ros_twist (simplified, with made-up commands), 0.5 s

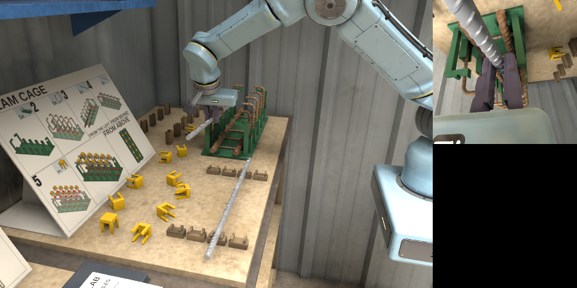R 637 -33 145, 0 -27 -96, 100 -1 0, 11. Base. Camera 376 880 468, 24 -89 -39, -97 -26 0

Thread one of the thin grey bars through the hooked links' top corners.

twist: {linear: {x: 0.000, y: -0.026, z: -0.014}, angular: {x: -0.19, y: 0.00, z: 0.00}}
gripper: {position: 0.000}
cmd_vel: {linear: {x: 0.000, y: 0.000}, angular: {z: 0.000}}
